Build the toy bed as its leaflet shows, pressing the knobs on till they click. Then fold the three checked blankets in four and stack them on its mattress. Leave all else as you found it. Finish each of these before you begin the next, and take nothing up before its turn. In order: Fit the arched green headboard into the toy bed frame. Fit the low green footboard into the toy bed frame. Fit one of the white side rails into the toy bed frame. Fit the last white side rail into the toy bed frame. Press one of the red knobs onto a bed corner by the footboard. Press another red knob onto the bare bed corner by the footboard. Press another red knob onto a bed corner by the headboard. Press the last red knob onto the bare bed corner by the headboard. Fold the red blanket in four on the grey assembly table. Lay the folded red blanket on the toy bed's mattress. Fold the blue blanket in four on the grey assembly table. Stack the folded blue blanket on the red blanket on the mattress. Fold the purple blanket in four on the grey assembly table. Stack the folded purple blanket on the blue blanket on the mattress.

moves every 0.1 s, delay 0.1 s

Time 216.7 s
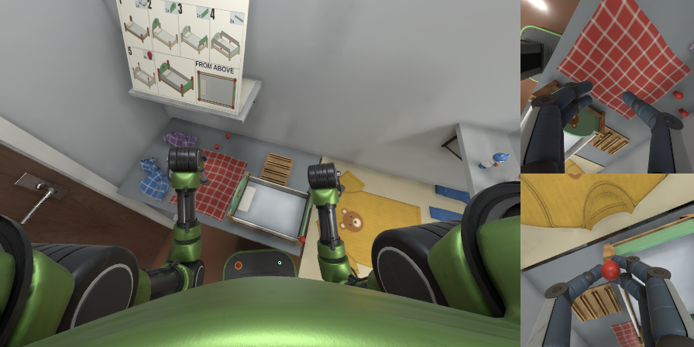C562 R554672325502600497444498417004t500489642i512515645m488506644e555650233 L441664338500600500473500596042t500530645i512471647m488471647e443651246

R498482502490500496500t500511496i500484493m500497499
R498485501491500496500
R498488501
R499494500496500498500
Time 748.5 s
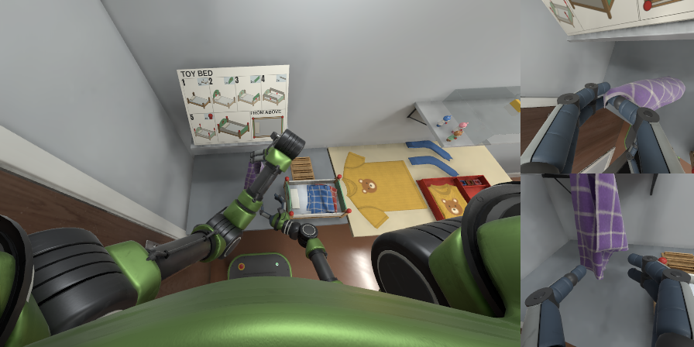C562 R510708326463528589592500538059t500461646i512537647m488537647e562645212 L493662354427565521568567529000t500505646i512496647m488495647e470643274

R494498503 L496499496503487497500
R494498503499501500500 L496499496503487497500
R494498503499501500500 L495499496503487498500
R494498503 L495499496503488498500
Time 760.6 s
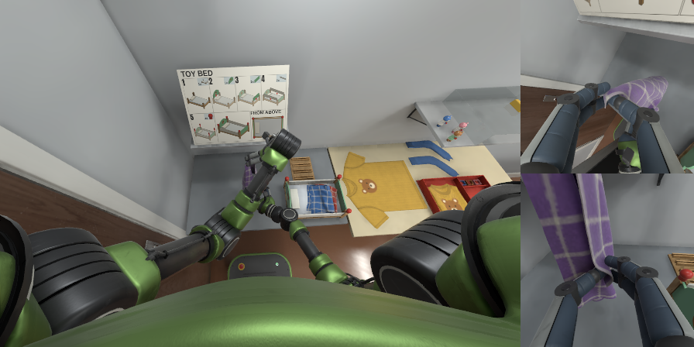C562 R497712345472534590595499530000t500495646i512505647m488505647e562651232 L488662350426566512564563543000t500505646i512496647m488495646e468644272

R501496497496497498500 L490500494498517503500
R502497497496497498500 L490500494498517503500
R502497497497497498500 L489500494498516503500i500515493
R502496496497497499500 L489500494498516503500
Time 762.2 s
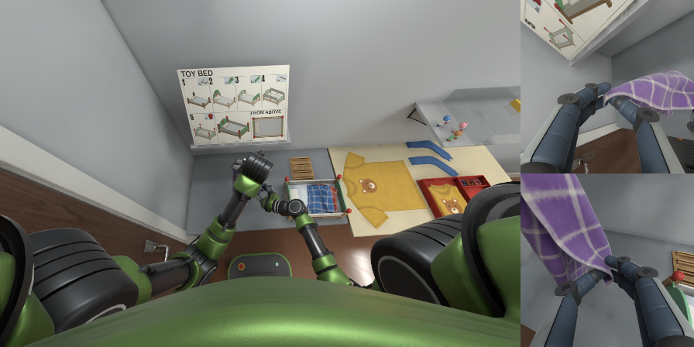C562 R500708341463551578589495545000t500495646i512505647m488505647e561650228 L475663345442560555566574489000t500504646i512496647m488495646e451652252

R506489495498492488500 L485502490500516504500
R506489495497492488500 L484502490499516504500
R506488495497492488500 L484502489499516504500
R506487495497492488500 L484502489499516504500
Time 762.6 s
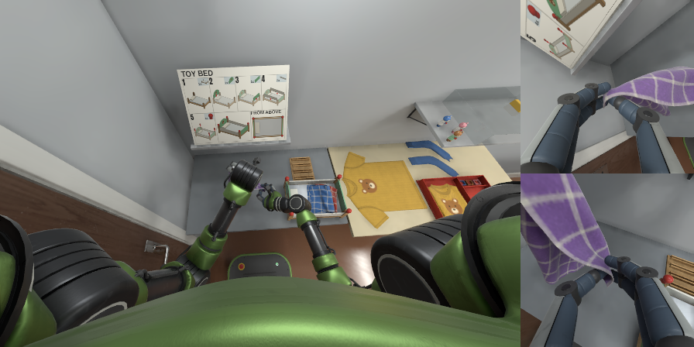C562 R502705340463557573583485553000t500495646i512505647m488505647e560650227 L471663343450558564560577477000t500504646i512496647m488495646e446653245

R506486495497492488500 L484503489500516504500
R506486495497492488500 L484503489500516504500
R506486494497492488500 L484503488500516504500
R506486493497491488500 L485503488500517504500
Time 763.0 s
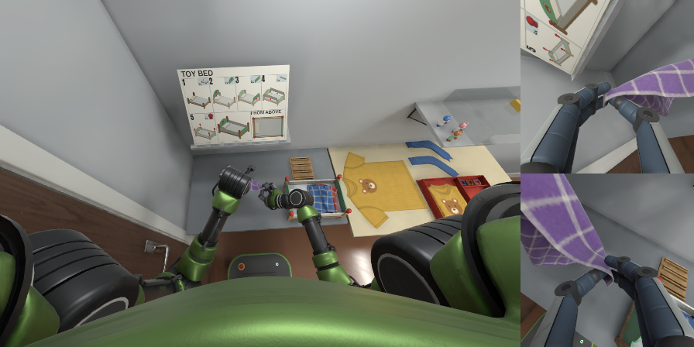C562 R504701338465564569576477561000t500495646i512505647m488505647e560651228 L466664340459557572552579467000t500504646i512496647m488495646e441653237

R505486493498491489500 L486503488500517504500
R505486493498491489500 L487504488500516504500
R504487492498492488500 L488504487499516504500
R503486492499492488500 L488504487499515504500
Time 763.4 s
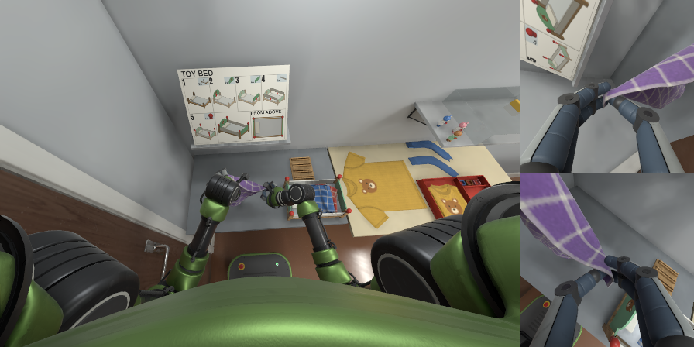C562 R506698337467570564567470568000t500495646i512505647m488505647e560651230 L462665337470555578542581459000t500504646i512496647m488495646e438652228

R502486491501493487500 L489504487499514503500
R502485490504493487500 L490505486499513502500
R502484489506494486500 L490506485499511502500
R502483488507494486500 L490507484499511501500
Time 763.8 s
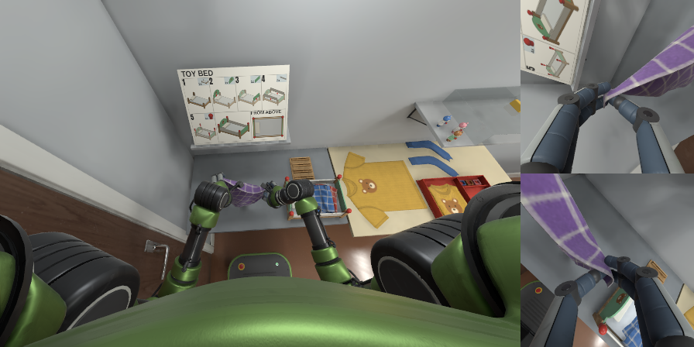C562 R507694334471573561556461573000t500495646i512505647m488505647e560651231 L459667333481555581532582452000t500504646i512496647m488495646e436650220

R502483487507494486500 L490507484499511502500
R502482487507494486500 L491508483499511501500
R502482486507494486500 L491508482499511502500
R502482486507494487500 L492509481499511501500
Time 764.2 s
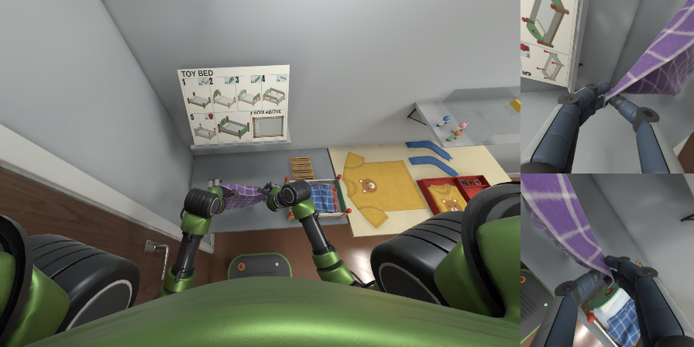C561 R511690332479573565546448572000t500495646i512504647m488505647e565652230 L460671331491556582524581447000t500504646i512496647m488495646e438650215

R502483484507493487500 L492510480499511502500
R502484483507493487500 L493510480499511502500
R502485483507494486500 L494509480499511502500
R502487482507494486500 L494509479499511502500
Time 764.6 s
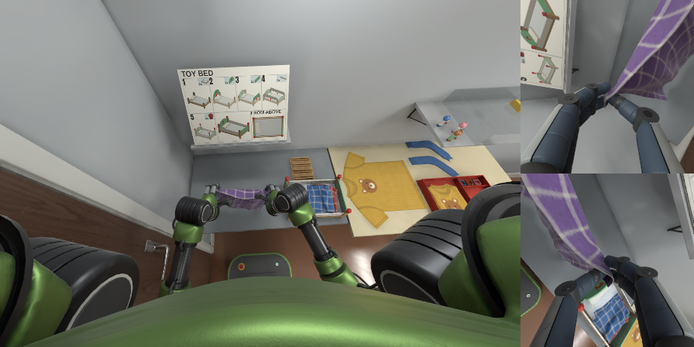C562 R508683326483570569532437571000t500495646i512504647m488505647e567650228 L454672323498557582517581444000t500504646i512496647m488495646e437645204

R502489482507494486500 L495508478499510501500
R502492481507494486500 L496507478499510501500
R501494481507494488500 L498507478499509501500
R501496480506495489500 L499506477499508501500
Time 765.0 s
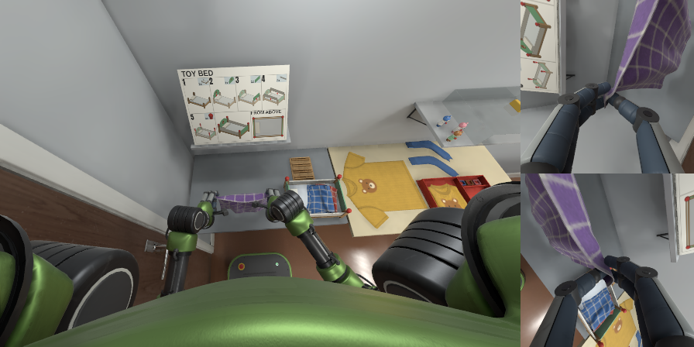C561 R512681322490567574518428567000t500495646i512504647m488505647e574650228 L456676319508558581509581442000t500504646i512496647m488495646e442643199

R502498478504496492500 L500506477499506501500
R502499477503497495500 L501505475499504501500
R502500475502498497500 L501505474
R502501473501498498500 L502505472499502500500
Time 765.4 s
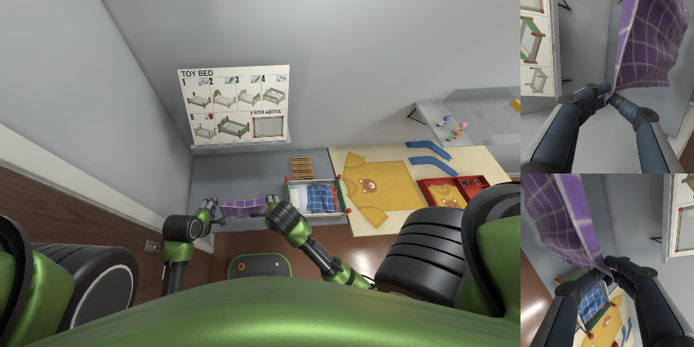C561 R513680316493564577508424564000t500495646i512504647m488505647e580649228 L456678312513559580503580440000t500504646i512496647m488495646e444639192

R503501471501498498500 L502505471
R503501470501498498500 L502504469499502500500
R503501468501498497500 L502504468
R502501468 L501503468498502500500
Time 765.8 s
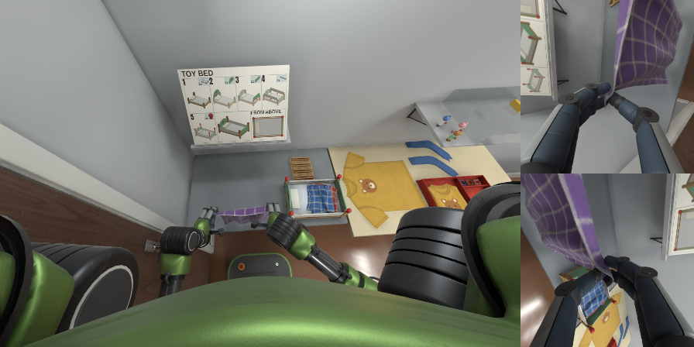C561 R513680308492563577505423563000t500495646i512504647m488505647e589646228 L457680303515560579502580440000t500504646i512496647m488495646e442633184

R502502470501499498500 L501503471
R501502473501499498500 L501502474
R502502479 L501502479
R501501484501499499500 L501502484
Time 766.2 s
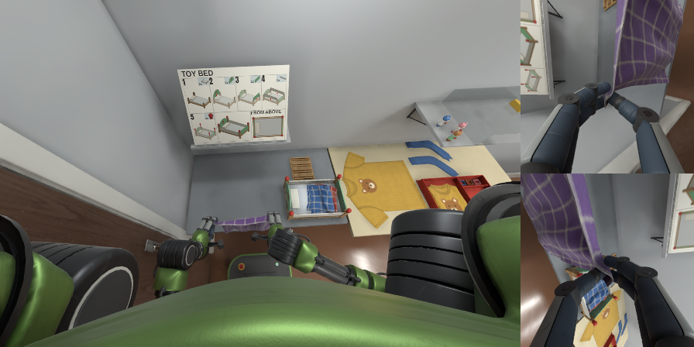C561 R514681298493562578502422562000t500495646i512504647m488505647e597644233 L457681294516561578501579438000t500504646i512496647m488495646e440625176

R501501490 L500501490
hold
hold
hold
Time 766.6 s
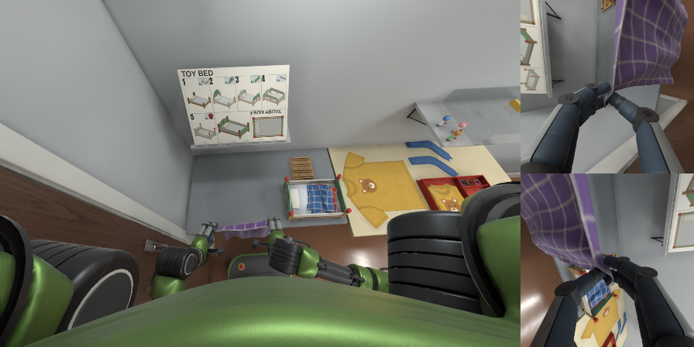C561 R514681294493561579501421561000t500495646i512504647m488505647e600643237 L457681290516561578501579438000t500504646i512496647m488495646e437622173

hold
hold
hold
R500500501 L500501501
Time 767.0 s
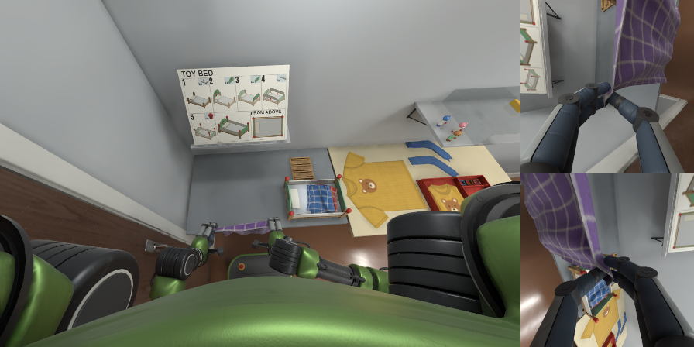C561 R514681294493561579501421562000t500495646i512504647m488505647e600643237 L457681290516561578501579438000t500504646i512496647m488495646e437621173

L501501501
R500501501
hold
hold
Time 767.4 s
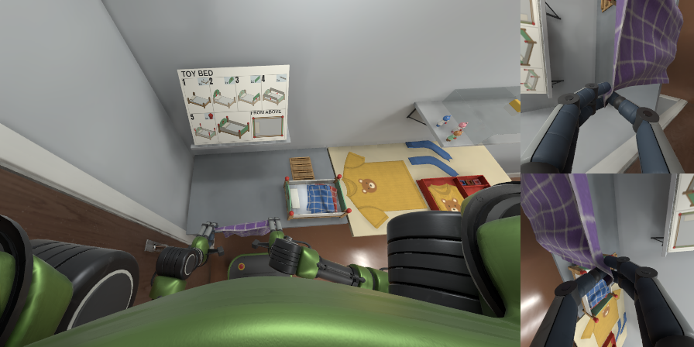C561 R514681294493561579501421562000t500495646i512504647m488505647e600643236 L457681290516561578501579438000t500504646i512496647m488495646e436622173

hold
hold
hold
hold
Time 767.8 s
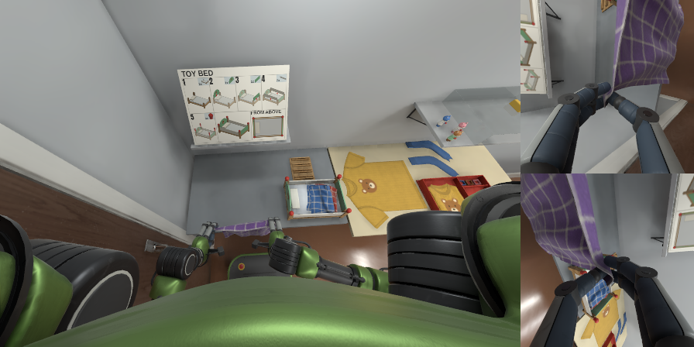C561 R514682294493561579501421562000t500495646i512504647m488505647e600643236 L457682290516561578501579438000t500504646i512496647m488495646e436622173

hold
hold
hold
hold
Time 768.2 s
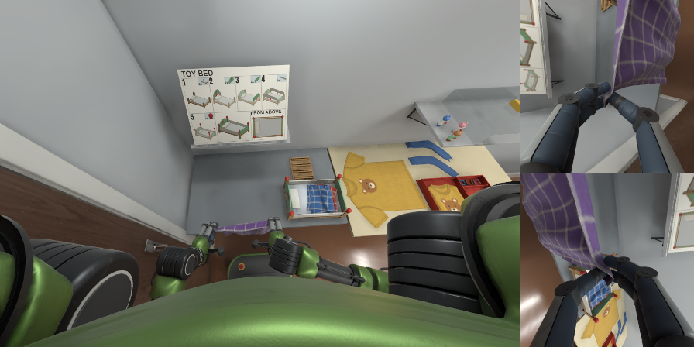C561 R514682294493561579501421562000t500495646i512504647m488505647e600643236 L457682290516561578501579438000t500504646i512496647m488495646e436622173

hold
hold
hold
hold
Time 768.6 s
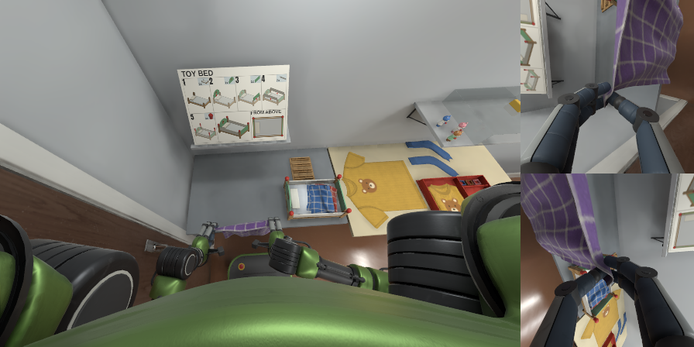C561 R514682294493561579501421562000t500495646i512504647m488505647e600643236 L457682290516561578501579438000t500504646i512496647m488495646e436622173

hold
hold
hold
hold
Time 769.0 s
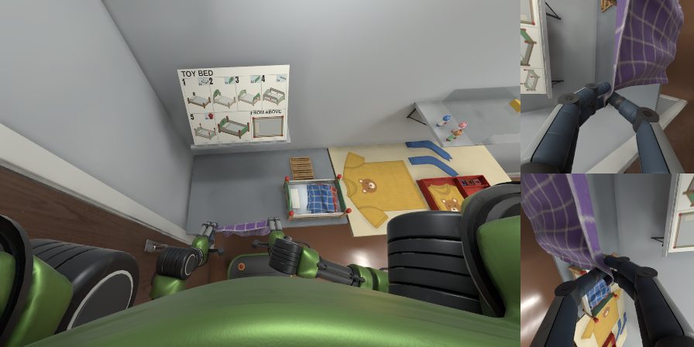C561 R514682294493561579501421562000t500495646i512504647m488505647e600643236 L457682290516561578501579438000t500504646i512496647m488495646e436622173

hold
hold
hold
hold
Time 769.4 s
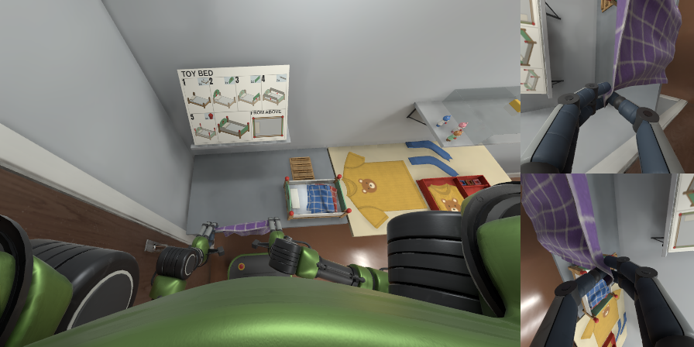C561 R514682294493561579501421562000t500495646i512504647m488505647e600643236 L457682290516561578501579438000t500504646i512496647m488495646e436622173

hold
hold
R500503497499500500500 L500503497499501500500
R500506493498500499500 L500507493498501501500
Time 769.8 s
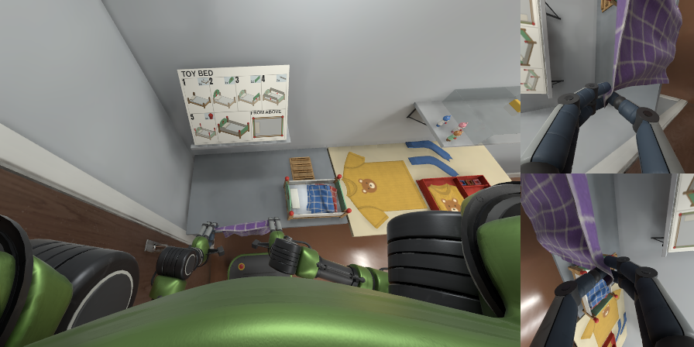C561 R514682294493561579501421562000t500495646i512504647m488505647e600643236 L457682290516561578501579438000t500504646i512496647m488495646e436622173

R501513488497500499500 L500513488497501501500
R501519486497500499500 L501519485
R501527488 L501527488498500500500
R501533492498500500500 L501533492
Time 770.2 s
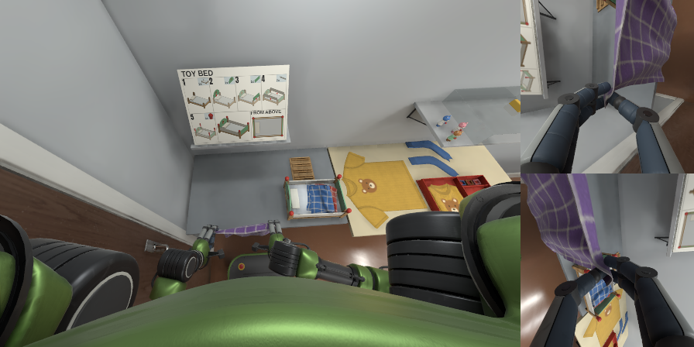C561 R514685291493563577500423563000t500495646i512504647m488505647e601642238 L457685287516563576500577436000t500504646i512496647m488495646e433620173

R501537497 L500537498499500500500
R501539502 L500539502
R500539507 L500539507
R500537512 L500537511
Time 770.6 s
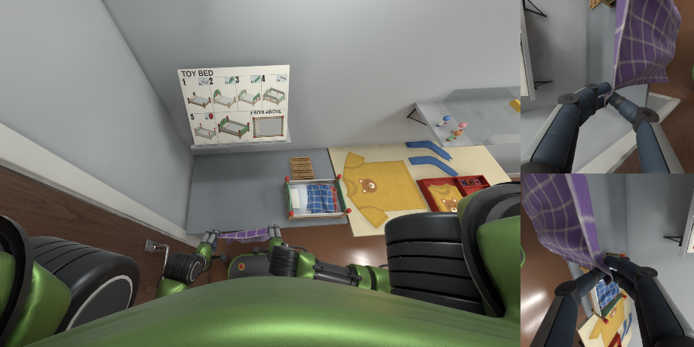C561 R515695290493564576500423564000t500495646i512504647m488505647e602642239 L458695285516563576500577436000t500504646i512496647m488495646e430622174

R499528520 L499527521
R498517529 L498517529
R498508535 L497508536
R498503539 L497503539
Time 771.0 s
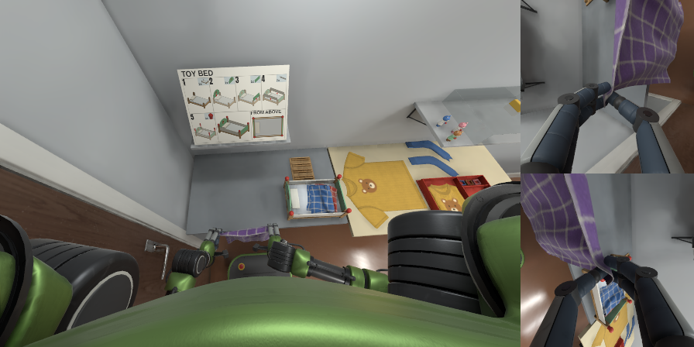C561 R514705294493564576500424565000t500495646i512504647m488505647e598643235 L457705290516564576500577436000t500504646i512496647m488495646e437628179

R498501540 L497501540
R498500541 L497500541
R498501541 L497502541
R498502541 L497502541
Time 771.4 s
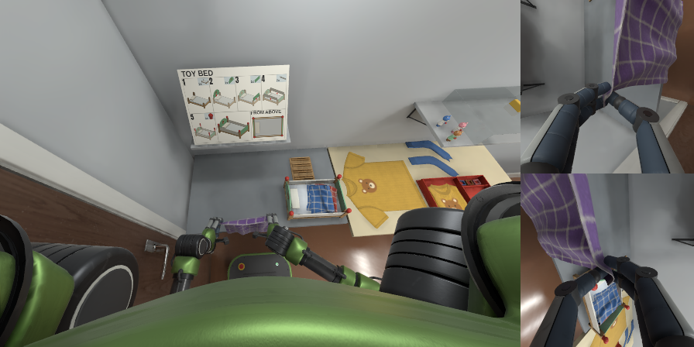C561 R514706306493565576500424565000t500495646i512504647m488505647e589646228 L457706302516564575500576435000t500504646i512496647m488495646e443636188

R498503540 L497503540
R498503540 L498503539
R498503536 L498503536
R498503532 L498503532
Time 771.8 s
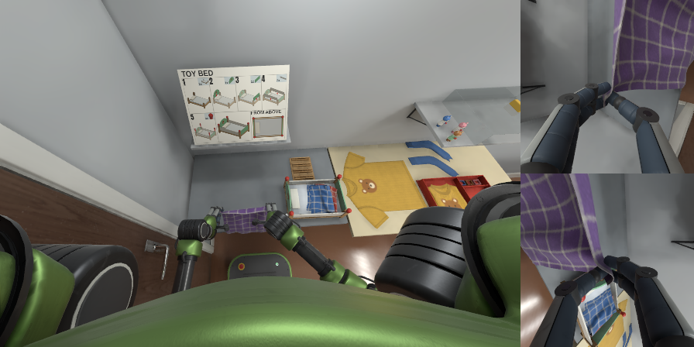C561 R513706319493565576500424565000t500495646i512504647m488505647e579649228 L456707315516564575500576435000t500504646i512496647m488495646e445643199

R498502525 L499502525
R499502518 L499501519
R500501511
L500500505
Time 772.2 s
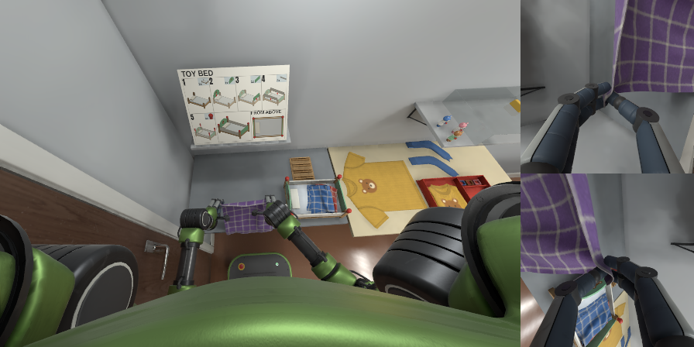C562 R509706326492565576499424565000t500495646i512504647m488505647e570650231 L452706321515564576501576435000t500504646i512496647m488495646e444646205

hold
hold
hold
hold
hold
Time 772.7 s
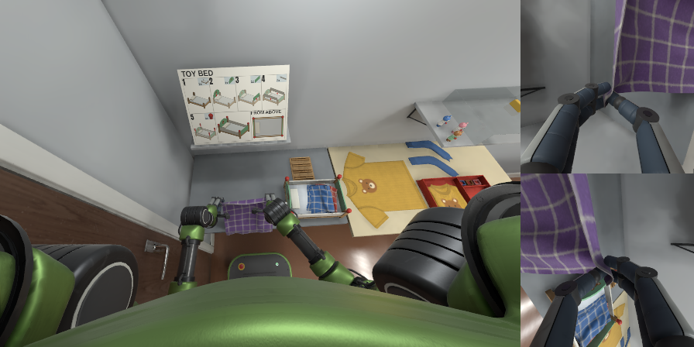C561 R513708329493564576500424565000t500495646i512504647m488505647e571652232 L456708325516564575500576435000t500504646i512496647m488495646e446648209

R500499499
hold
hold
hold
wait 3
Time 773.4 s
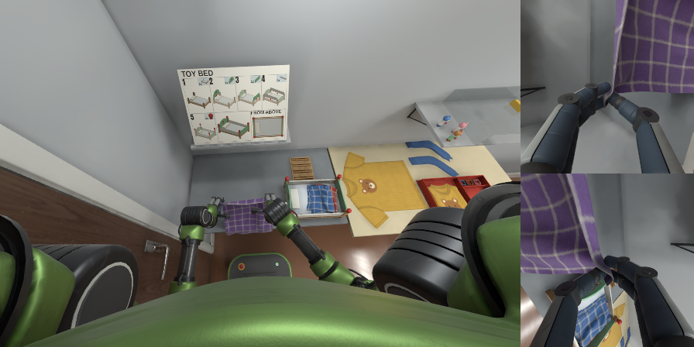C561 R513707329493564576500424565000t500495646i512504647m488505647e571652232 L456708325516564575500576435000t500504646i512496647m488495646e446648209

R500499502 L500499503
R500498506 L500498507
R500496512 L499496513
R499495517 L499495517
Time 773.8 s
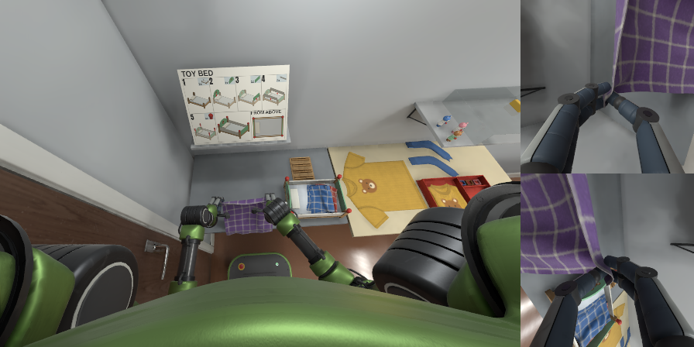C561 R513707329493564576500424565000t500495646i512504647m488505647e571652232 L456707326516564575500576435000t500504646i512496647m488495646e446648209

R499498520 L498499519
R499504520 L499504520
R500513513 L499513513
R500520506 L500519506
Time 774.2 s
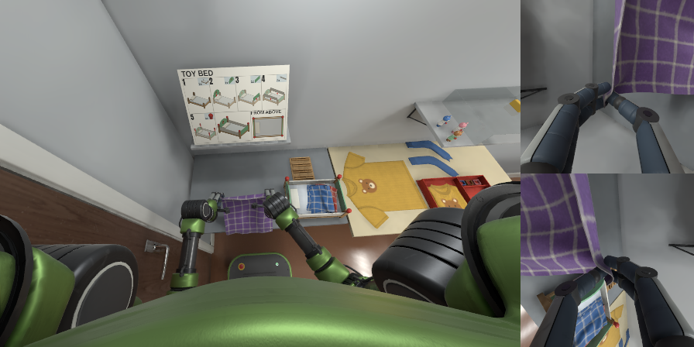C561 R512707335493565576500424565000t500495646i512504647m488505647e567653235 L455707331516564575500576435000t500504646i512496647m488495646e446650214

R500525500 L500525500
R501527497 L500527497
R501528497 L500528497
R501528498 L500528498
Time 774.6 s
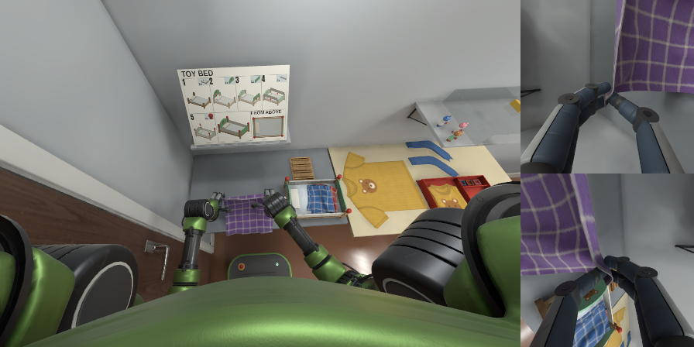C562 R509712335492564576499424565000t500495646i512504647m488505647e564652236 L452712330515564576501576435000t500504646i512496647m488495646e445649214

R500528501 L500528501
R500528503 L500528503
R500525505 L500525505
R500522505 L500522505
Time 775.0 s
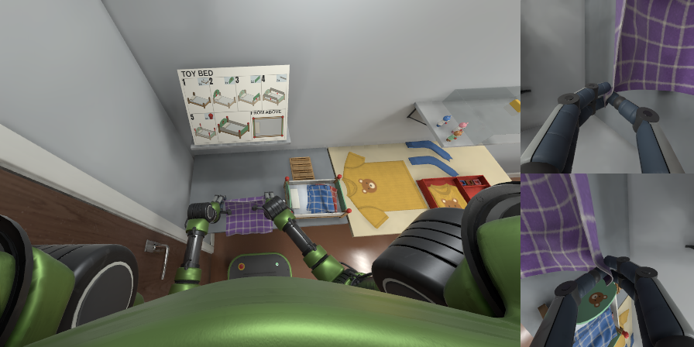C561 R512722337493564576500424565000t500495646i512504647m488505647e565653237 L455722333516564575500576435000t500504646i512496647m488495646e446651219

R500517504 L500516505
R500513503 L500512503
R500507502 L500507501
hold
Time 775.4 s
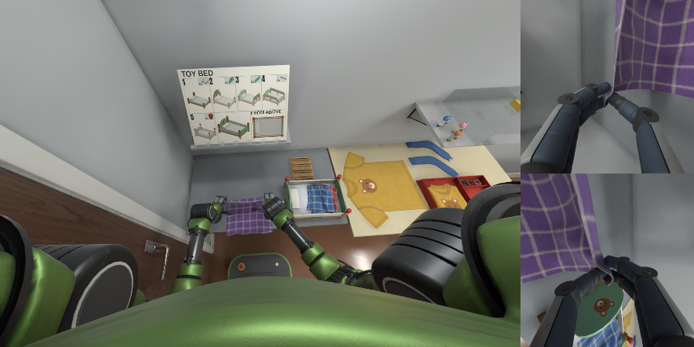C562 R509727337492564576499424565000t500495646i512504647m488505647e561652239 L452727332515564576501576435000t500504646i512496647m488495646e445651220

L500501500
hold
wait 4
L500499499
hold
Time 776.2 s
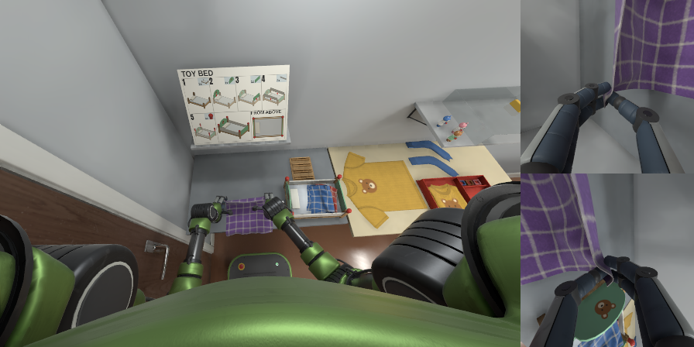C562 R509728338492564576499424565000t500495646i512504647m488505647e561652240 L452728333515564576501576435000t500504646i512496647m488495646e445651220

hold
R500502497 L501501496
R501505494 L501504493
R501509489 L501508488
R501511484 L501511484
R501511478 L502511478
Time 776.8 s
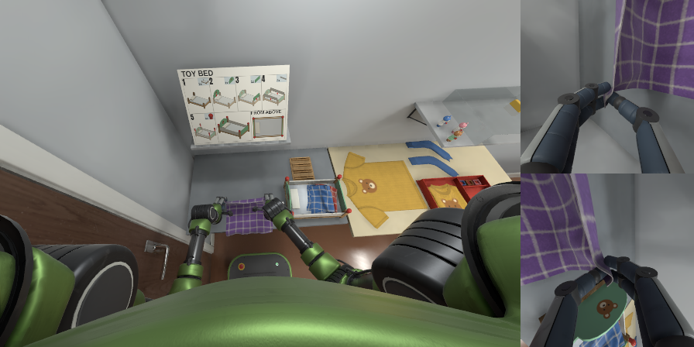C562 R509729336492565576499424565000t500495646i512504647m488505647e561652239 L452729331515564576501576435000t500504646i512496647m488495646e445650219

R502509474 L502510474
R502508472 L502508471
R502507471 L502507471
R502508471 L502508471
